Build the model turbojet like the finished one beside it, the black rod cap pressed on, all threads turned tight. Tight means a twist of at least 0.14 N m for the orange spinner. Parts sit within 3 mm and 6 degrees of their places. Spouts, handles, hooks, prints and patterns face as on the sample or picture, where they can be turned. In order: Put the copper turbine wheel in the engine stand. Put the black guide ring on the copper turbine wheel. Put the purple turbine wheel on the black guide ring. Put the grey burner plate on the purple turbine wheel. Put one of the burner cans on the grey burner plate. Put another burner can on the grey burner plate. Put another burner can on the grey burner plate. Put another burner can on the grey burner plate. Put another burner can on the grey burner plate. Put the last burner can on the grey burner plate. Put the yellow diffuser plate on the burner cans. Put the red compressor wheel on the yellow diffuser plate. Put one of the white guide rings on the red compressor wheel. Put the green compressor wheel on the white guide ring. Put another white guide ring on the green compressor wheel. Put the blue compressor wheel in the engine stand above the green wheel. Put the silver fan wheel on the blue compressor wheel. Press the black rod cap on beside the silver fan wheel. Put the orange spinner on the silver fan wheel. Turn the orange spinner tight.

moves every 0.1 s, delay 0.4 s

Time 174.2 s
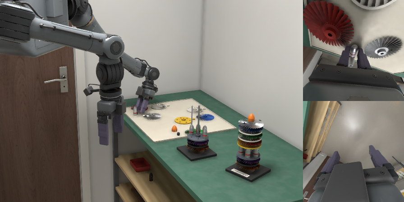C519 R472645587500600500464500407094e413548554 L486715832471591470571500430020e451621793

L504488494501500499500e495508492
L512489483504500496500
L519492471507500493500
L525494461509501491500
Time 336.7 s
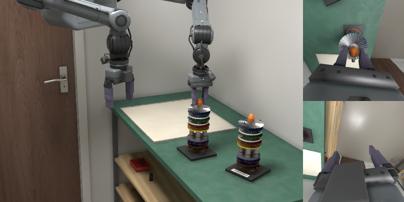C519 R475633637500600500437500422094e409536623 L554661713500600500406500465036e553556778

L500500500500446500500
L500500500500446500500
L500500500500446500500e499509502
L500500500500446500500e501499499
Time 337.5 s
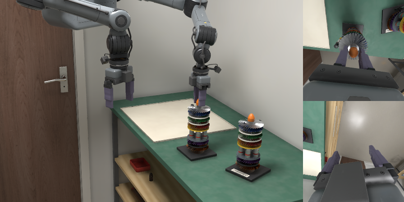C519 R475633637500600500437500422094e409536623 L554661713500600500543500410036e552566781

L500500501500446500500
L500500500500446500500e500500500
L499501500500446500500e500499499
L501499499500446500500e500498499
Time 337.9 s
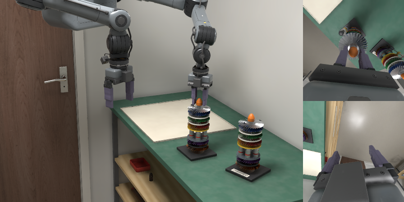C519 R475633637500600500437500422094e409536623 L554661713500600500595500470036e552566781

L500501500500447500500e500499500
L500500500500465500500
L500500500500487500500
L500500500500497500500
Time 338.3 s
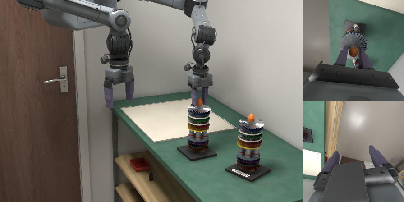C519 R475633637500600500437500422094e409536623 L554661713500600500587500550036e552566781

L500500501500500500464
hold
hold
hold
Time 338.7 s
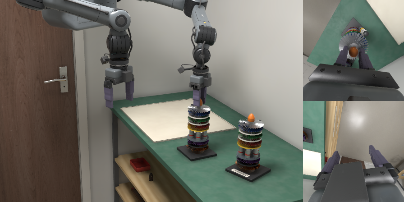C519 R475633637500600500437500422094e409536623 L554661713500600500558500581036e552566781

L500500500500501500500
L500500500500517500500
L500500500500539500500
L500500500500550500500
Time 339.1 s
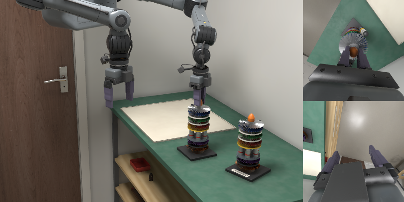C519 R475633637500600500437500422094e409536623 L554661713500600500559500581025e552566781

L500500500500551500500e502486496
L500500500500552500500
L500500500500552500500
L500500500500552500500
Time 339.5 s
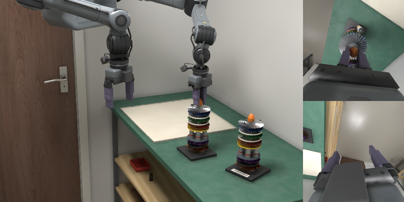C519 R475633637500600500437500422094e409536623 L554661713500600500585500553025e553565781

L500500500500552500500
L500500500500552500500e500487493
L500500500500552499500
L500500500500551499500
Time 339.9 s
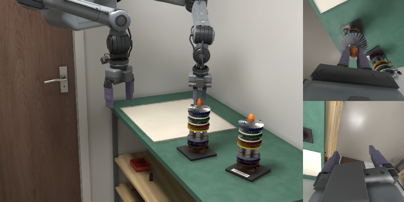C519 R475633637500600500437500422094e409536623 L554661713500600500597500477025e553560779

L500500500501551500500e498487491
L500500500500552500500
L500500500500552500500
L500500500500552499500e498484490
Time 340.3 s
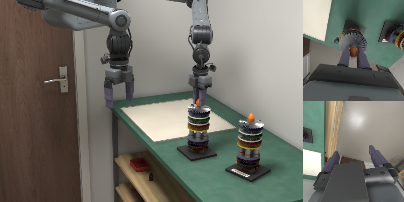C519 R475633637500600500437500422094e409536623 L554661713500600500552500414025e553555777

L500500500500552499500e498490494
L500500500500552500500
L500500500500552500500e500499499
Re500499500 L500500500500552499500e500501500
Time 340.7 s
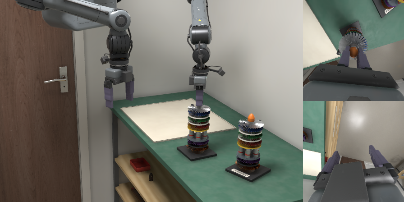C519 R475633637500600500437500422094e409536623 L554661713500600500476500403025e553549774

L500500500500551500500e501500500
L500500500500552500500e501501500
L500500500500552500500e501501500
L500500500500552500500e499500499
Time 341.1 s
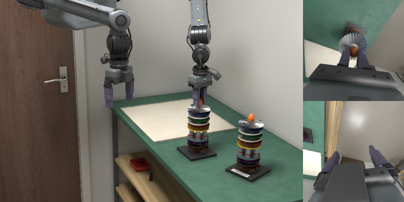C519 R475633637500600500437500422094e409536623 L554661713500600500414500449025e552546772

L500500500500552500500e501501500
L500500500500552500500
L500500500500552500500e500499499
L500500500500552500500
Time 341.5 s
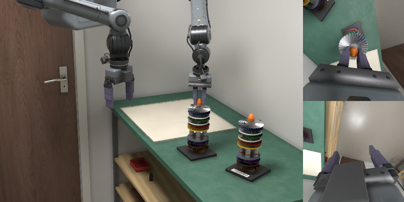C519 R475633637500600500437500422094e409536623 L554661713500600500403500525025e552546772

L500500500500550500500
L500500500500534500500
L500500500500514500500
hold
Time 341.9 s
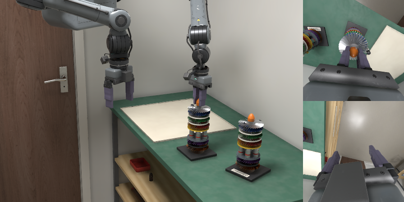C519 R475633637500600500437500422094e409536623 L554661713500600500451500587025e552546772

hold
L500500500500499500511
hold
hold
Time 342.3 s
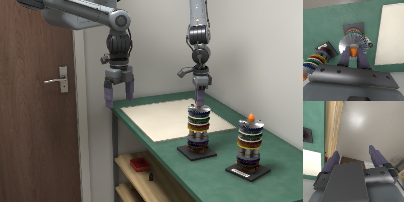C519 R475633637500600500437500422094e409536623 L554661713500600500489500599025e551543770

hold
L500500500500492500500
L500500500500472500500
L500501500500455500500
L501500500500449499500
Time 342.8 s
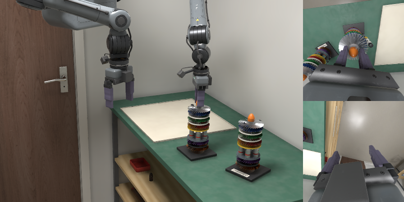C519 R475633637500600500437500422094e409536623 L554661713500600500489500599036e551543770

L500500500500449500500
L500500500499449500500
L500500501500448500500
L500500500500448500500
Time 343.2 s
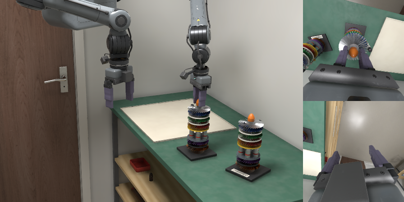C519 R475633637500600500437500422094e409536623 L554661713500600500452500588036e552546772

L500500500500448500500
L500500500500449500500
L500500500500449500500
L500501500500448500500
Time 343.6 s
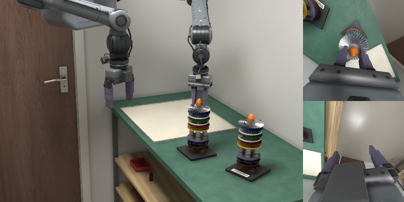C519 R475633637500600500437500422094e409536623 L554661713500600500404500528036e553552776

L500501500500448500500
L500500500500449500500e500507502
L500500500500449500500
L500500500500448500500
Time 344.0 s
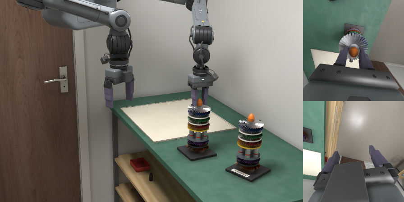C519 R475633637500600500437500422094e409536623 L554661713500600500413500451036e553558779

L500500500500448500500
L500500500500448500500
L500500500500449500500e499502499
L500500500500449500500
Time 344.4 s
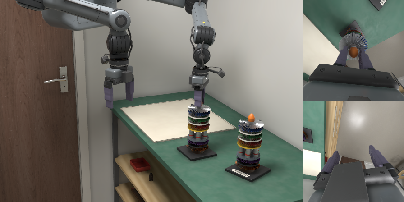C519 R475633637500600500437500422094e409536623 L554661713500600500473500404036e553563780

L501499499500448500500e500498498
L499501501500448500500
L500499499500449500500e500498499
L500501501500449501500e500499499
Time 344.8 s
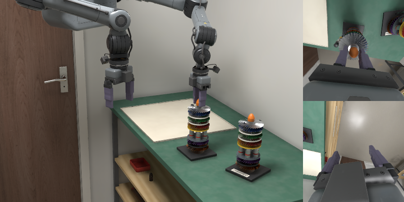C519 R475633637500600500437500422094e409536623 L554661713500600500550500413036e552566781

L501499499500448500500e500498499
L500501501500448500500e501498500
L500500500500449500500e501497500
L500500500500448500500e500500500
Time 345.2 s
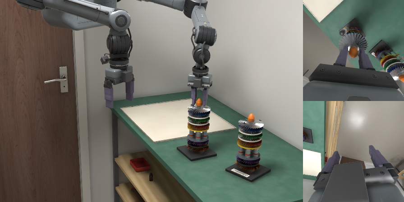C519 R475633637500600500437500422094e409536623 L554661713500600500597500474036e552567781

L499499499500456500500
L499500500500477500500
hold
hold
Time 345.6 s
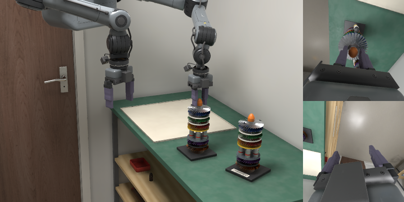C519 R475633637500600500437500422094e409536623 L554661713500600500586500550036e553566781

L500500500500500500464
hold
hold
hold
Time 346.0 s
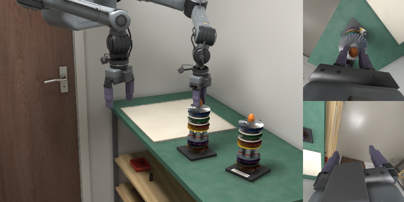C519 R475633637500600500437500422094e409536623 L554661713500600500560500580036e552567781

hold
hold
L501500500500508500500
L501500500500529500500
L501500500500545500500
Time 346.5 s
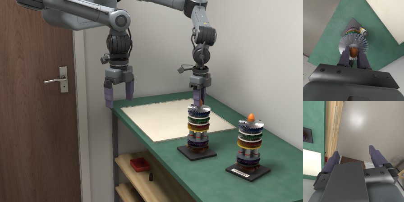C519 R475633637500600500437500422094e409536623 L554661713500600500560500580026e552567781

L500500500500551500500e502486496
L500500500500552500500
L500500500500552500500
L500500500500552500500
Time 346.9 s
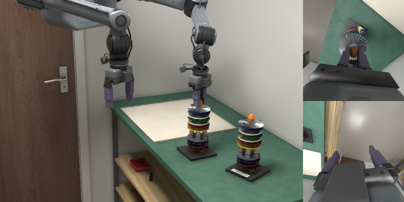C519 R475633637500600500437500422094e409536623 L554661713500600500580500560025e552566781

L500500500500552500500
L500500500500552500500e500486493
L500500500500552500500
L500500500500552500500
